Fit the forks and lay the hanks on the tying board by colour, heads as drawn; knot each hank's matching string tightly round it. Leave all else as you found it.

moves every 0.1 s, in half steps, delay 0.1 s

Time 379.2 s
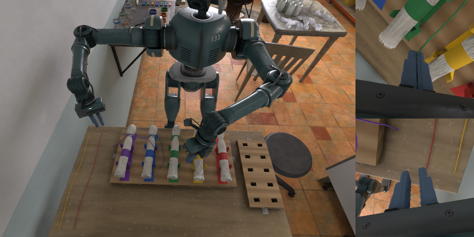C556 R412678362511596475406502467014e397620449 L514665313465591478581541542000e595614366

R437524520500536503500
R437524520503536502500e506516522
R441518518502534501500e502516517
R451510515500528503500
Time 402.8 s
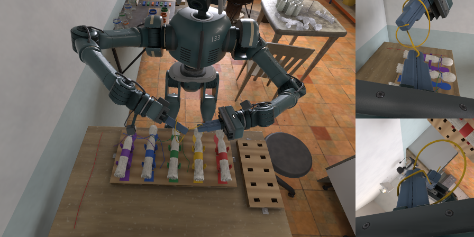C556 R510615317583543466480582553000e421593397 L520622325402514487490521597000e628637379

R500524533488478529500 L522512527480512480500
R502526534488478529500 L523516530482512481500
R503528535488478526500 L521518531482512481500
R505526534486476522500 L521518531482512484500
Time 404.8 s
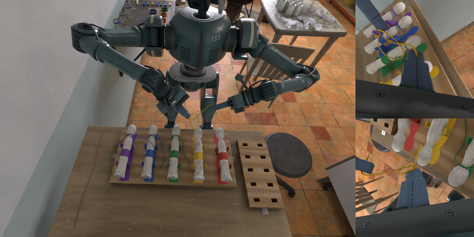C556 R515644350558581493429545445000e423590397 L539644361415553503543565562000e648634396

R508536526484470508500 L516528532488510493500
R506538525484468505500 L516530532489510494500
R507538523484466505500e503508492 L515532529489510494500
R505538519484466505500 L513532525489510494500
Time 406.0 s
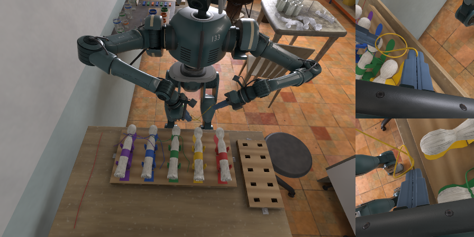C556 R520668362548588498484507401000e426598390 L548664377425566506564570532000e656634408

L504508505497502498500
hold
R497500500
hold
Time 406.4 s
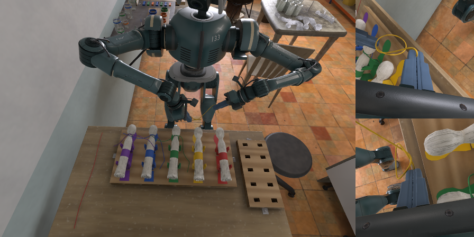C556 R520670363547588498490503401000e427599389 L549665378426567505565570529000e657634409

hold
hold
hold
hold
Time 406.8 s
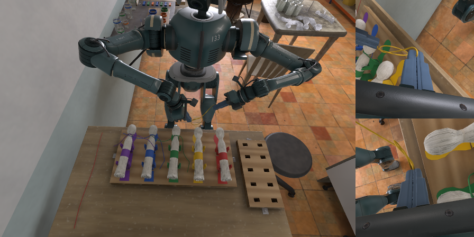C556 R520670363547588498490504401000e427599389 L549665378426567505565570529000e657634409

hold
hold
hold
hold
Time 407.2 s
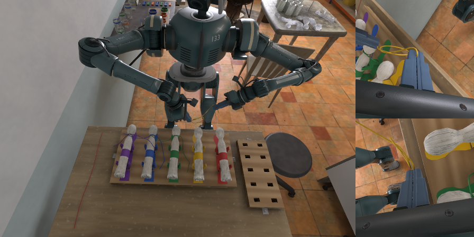C556 R520670363547588498490504401000e427599389 L549665378426567505565570529000e657634409

hold
hold
hold
hold
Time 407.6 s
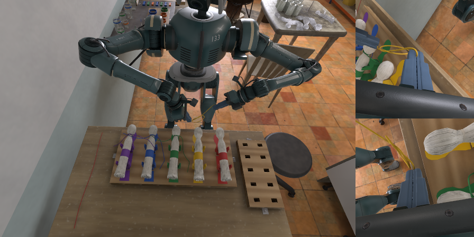C556 R520670363547588498490504401000e427599389 L549665378426567505565570529000e657634409

hold
hold
hold
hold
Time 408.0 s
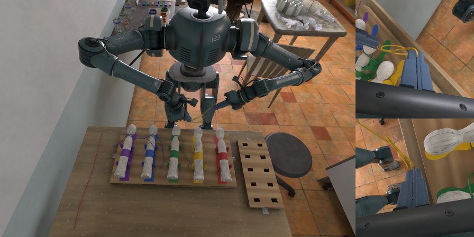C556 R520670363547588498490504401000e427599389 L549665378426567505565570529000e657634409

hold
hold
hold
hold
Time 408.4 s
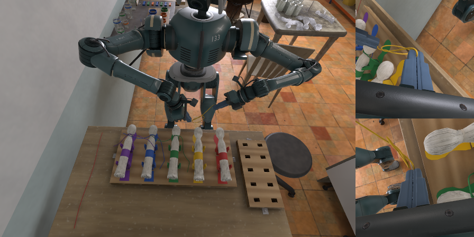C556 R520670363547588498490504401000e427599389 L549665378426567505565570529000e657634409

hold
hold
hold
hold
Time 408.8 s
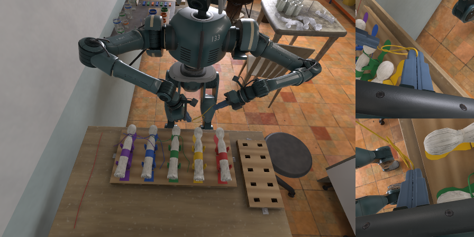C556 R520670363547588498490504401000e427599389 L549665378426567505565570529000e657634409

hold
hold
hold
hold
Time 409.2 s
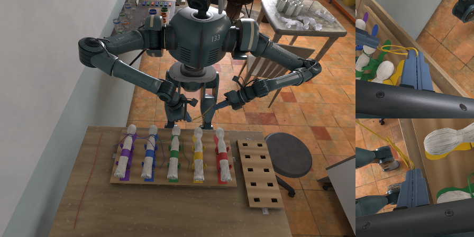C556 R520670363547588498490504401000e427599389 L549665378426567505565570529000e657634409

hold
hold
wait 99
R498502476 L498502476
R496504452 L495504454
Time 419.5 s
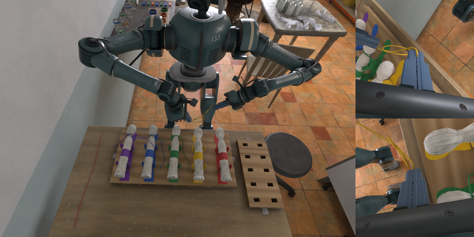C556 R520670363547588498490504401000e427599389 L549665378426567505565570529000e657634409

R496506439 L495504438
R496504439 L496504436
R497502438 L497502438
R497500438e521510483 L498502440
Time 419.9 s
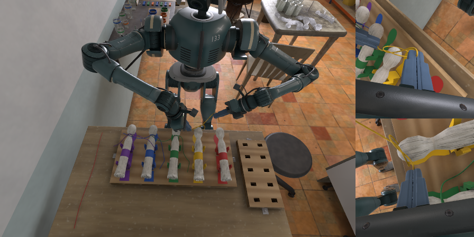C556 R519671350547588499490504401000e429602387 L548666365426567505565570529000e652636403

R500500444e518506486 L497500445
R498500453e517506488 L498500453
R499500472 L499500472
hold
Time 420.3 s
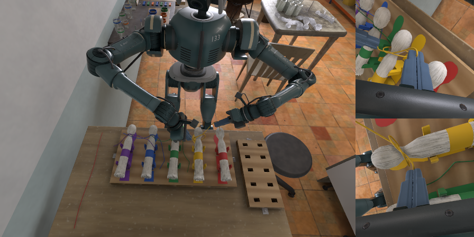C556 R518671339547588499490504401000e434605383 L547666354426567506565570529000e648638397

hold
hold
hold
hold
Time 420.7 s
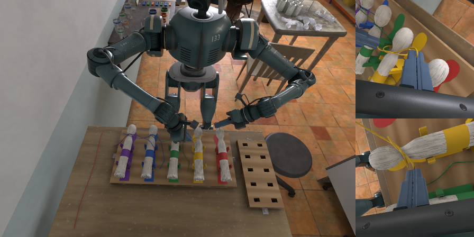C556 R518671339547588498490504401000e434605383 L547666354426567505565570529000e647638396

hold
hold
hold
hold
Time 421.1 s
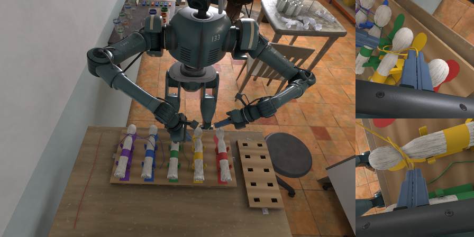C556 R518671339547588498490504401000e434605383 L547666354426567505565570529000e647638396

hold
hold
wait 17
R478496509499500504500 L509498482499502494500
R455492519500500507500 L521498463500506487500
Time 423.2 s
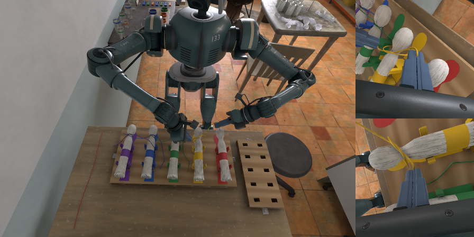C556 R518671339547588498490504401000e434605383 L547666354426567505565570529000e647638396

R436492524500500510500 L530502455499508482500
R426496524502500514500 L538510456498506476500
R425504516501500516500 L544520466496504472500
R434512507500498513500 L547526478496502472500
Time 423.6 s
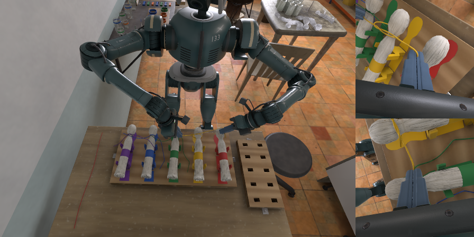C556 R506670343540592498489503401000e426602389 L553667345435576508575561526000e643636391

R456516502501498508500 L547530488498500476500
R480516500 L546530495498498483500
R493514500 L542528497498500489500
R497512500 L536526499498500489500
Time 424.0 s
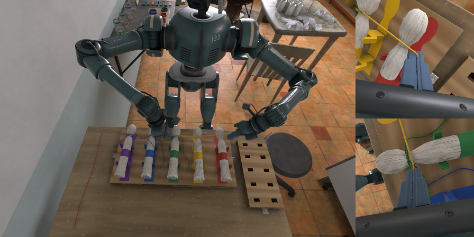C556 R496673344534594499490502401000e422603392 L563673342449586506584548524000e644634391

R497508500 L521516499
L510506500
hold
hold
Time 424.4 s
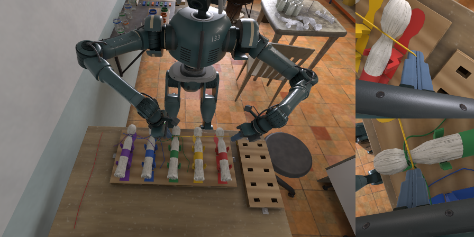C556 R496674344535594499490502401000e422604392 L567676342453588506586545524000e645634392

R496500499499502502514
Re502492501
hold
R500500500
R500496500 L498494499
